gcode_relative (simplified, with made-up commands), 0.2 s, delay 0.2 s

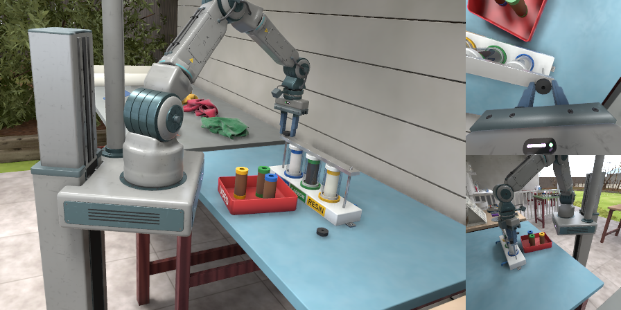R 445 429 176, -1 0 -100, -75 67 1, 34. Base. Camera 240 -913 557, 1 94 -34, 100 1 7

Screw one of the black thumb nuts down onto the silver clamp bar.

G91 G1 X0.4 Y-0.2 Z-0.1 A0.0 B0.0 C5.5 S41.9
